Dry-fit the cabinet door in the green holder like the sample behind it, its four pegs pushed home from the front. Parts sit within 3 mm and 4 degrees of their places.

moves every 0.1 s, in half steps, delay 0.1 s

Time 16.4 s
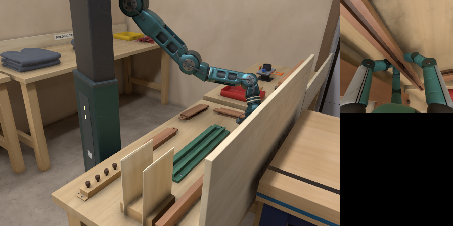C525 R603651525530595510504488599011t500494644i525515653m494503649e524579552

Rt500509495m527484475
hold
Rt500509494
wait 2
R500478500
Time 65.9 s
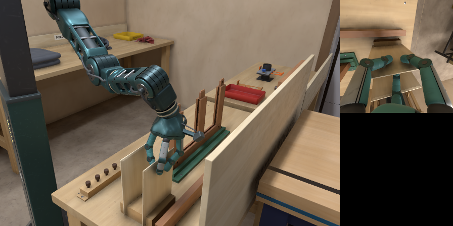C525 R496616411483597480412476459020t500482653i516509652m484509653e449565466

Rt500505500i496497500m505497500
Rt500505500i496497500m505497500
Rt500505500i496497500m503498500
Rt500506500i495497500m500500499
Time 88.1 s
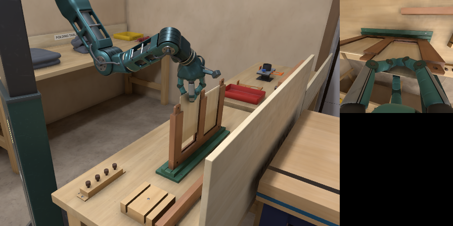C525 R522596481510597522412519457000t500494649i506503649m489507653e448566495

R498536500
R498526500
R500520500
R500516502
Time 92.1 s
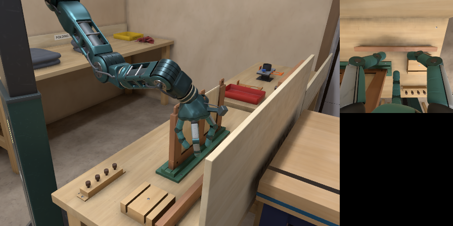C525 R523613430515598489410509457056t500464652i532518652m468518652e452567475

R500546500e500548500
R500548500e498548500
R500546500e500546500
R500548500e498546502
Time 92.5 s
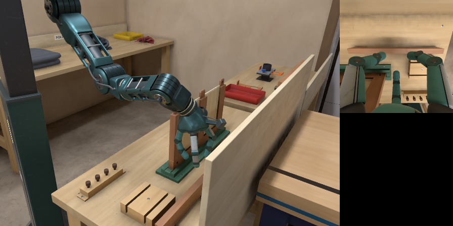C525 R523623430515598489410509457056t500464652i532518652m468518652e452577475

R500542500e500544500
R500542500e500546500
R500544500e500546500
R500546500e498546500
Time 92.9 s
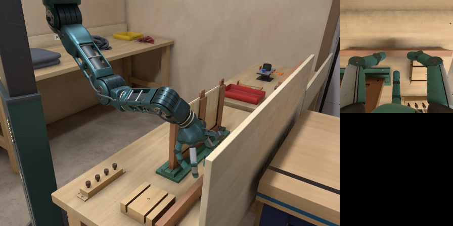C525 R523632430515598489410509457056t500464652i532518652m468518652e452587475

R500538500e500546500
R500528500e500540500
R500514500
hold
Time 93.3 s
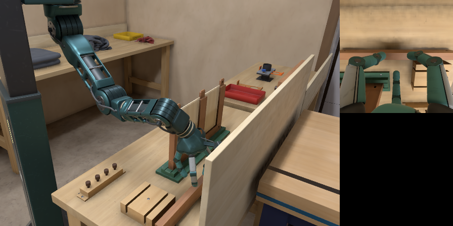C525 R523638430515598489410509457056t500464652i532518652m468518652e452595475

hold
hold
hold
R506516498
R510532495500500498500
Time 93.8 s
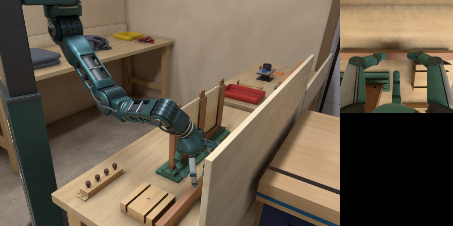C525 R523638430515598489410509457056t500464652i532518652m468518652e452594475

R510546495
R506552494
R502546498
R500532500
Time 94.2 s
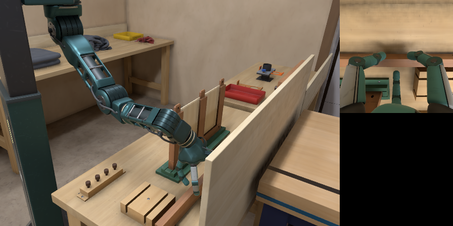C525 R525648429516598489410510457056t500464652i532518652m468518652e453593474

R500518500
hold
R500500500
hold
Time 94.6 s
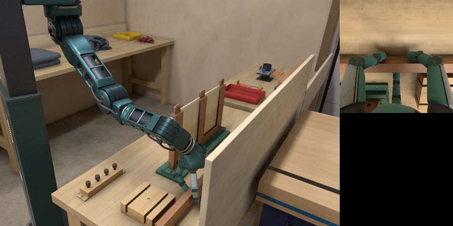C525 R525651429516598489410510457056t500464652i532518652m468518652e453593474

Rt500503500i498499500m502499500
Rt500505500i496498500m504498500
Rt500505500
Rt500505500i496498500m504498500
Rt500505500i496498500m504498500
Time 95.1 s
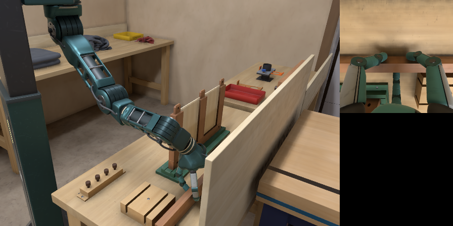C525 R525651429516598489410510457048t500468652i529517652m472516652e453593475

Rt500505500i496498500m504498500
Rt500505500i496498500m504498500
Rt500505500i496498500m504498500
Rt500505500i496498500m504498500
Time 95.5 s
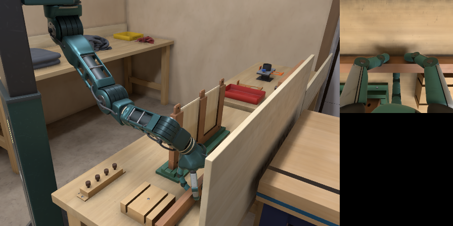C525 R525651429516598489410510457038t500474653i525514652m476514652e453593475

Rt500505500i496498500m504498500
Rt500505500i496498500m504498500
Rt500506500i496498500m499500500
Rt500506499i496498500
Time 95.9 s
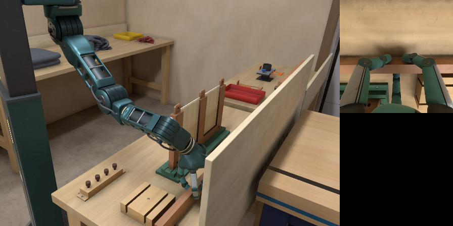C525 R525651429516598489410510457031t500478653i521512652m478513653e453593475

Rt500507499i496498500
Rt500500499i496498500
Ri496498500
Ri496498500
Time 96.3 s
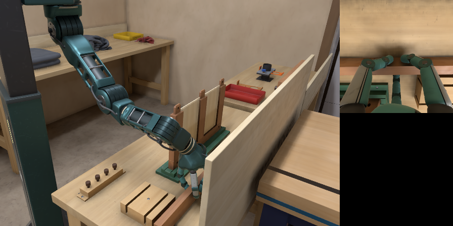C525 R525651429516598489410510457027t500482653i517510652m476514653e453593475

Ri495497500
hold
Ri494497499
Ri494496499
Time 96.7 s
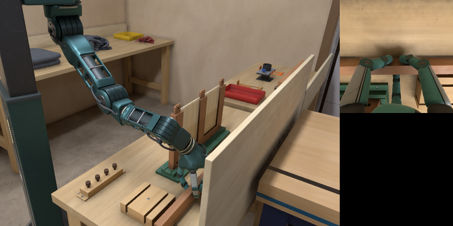C525 R525651429516598489410510457026t500481652i514508654m475514653e453593475

Ri494496499
Ri493496499
Ri493496498m502499499
Ri493496498
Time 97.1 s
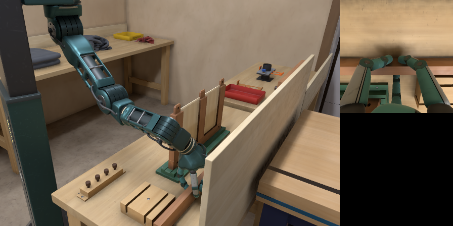C525 R525651429516598489410510457024t500481652i511506654m475515653e453593475

Rt500510496i484491490m516491494
Rt500521489i473484478m530483484
Rt500528483i465480466m540477473
Rt500520487
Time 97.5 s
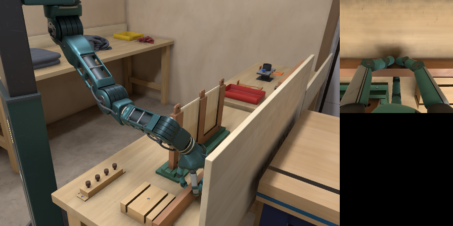C525 R525651429516598489410510457012t500492647i505503651m474515653e453593475

Rt500516489i469482470
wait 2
R500496500
R500488500e500490500
R500474500e500476500
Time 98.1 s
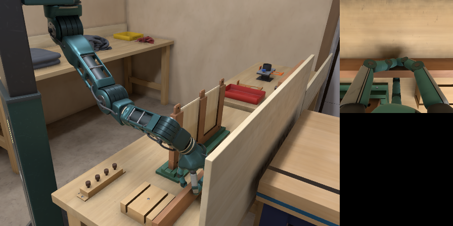C525 R525651429516598489410510457011t500493646i504503651m474515653e453592475

R500462500e500462500
R498452502e500458500
R498442502e500456500
R498442500e500456500
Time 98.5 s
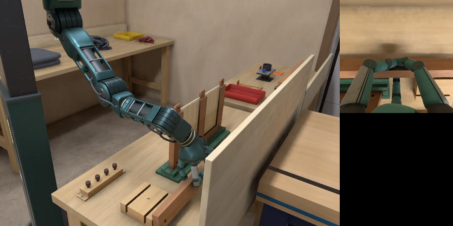C525 R525641429516598489410510457011t500494646i504503651m474515653e453584475

R500452500e500456500
R500458500e500456500
R500456500e500456500
R500454500e500456500
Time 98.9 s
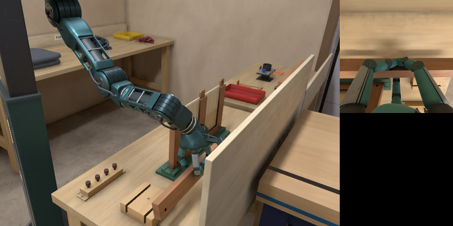C525 R525631429516598489410510457011t500494646i504503651m474515653e453575475

R498454502e500458500
R498454502e500456500
R500454500e500454500
R500456500e500454498
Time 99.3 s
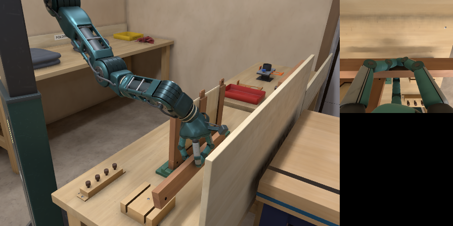C525 R525622429516598489410510457011t500494646i504503651m474515653e453566475

R500456500e500456500
R500456500e500456500
R500458500e500458500
R498458502e500458500
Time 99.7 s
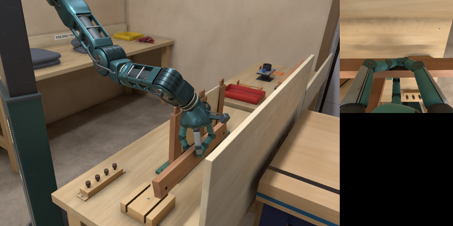C525 R525613429516598489410510457011t500494646i504503651m474515653e453557475

R498458502e500456500
R500464500e500454500
R500476500e502466498
Re500484500
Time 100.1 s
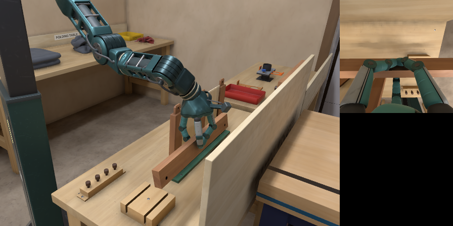C525 R525606429516598489410510457011t500494646i504503651m474515653e453548475

hold
hold
hold
hold
R504484522504500502500
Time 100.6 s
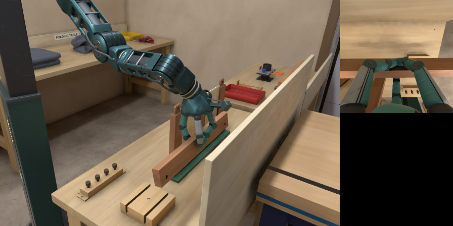C525 R525606429516598489410510457011t500494646i504503651m474515653e453548475

R509472545508500503500
R513460571508500507500
R516452589507500509500
R519444602507500511500
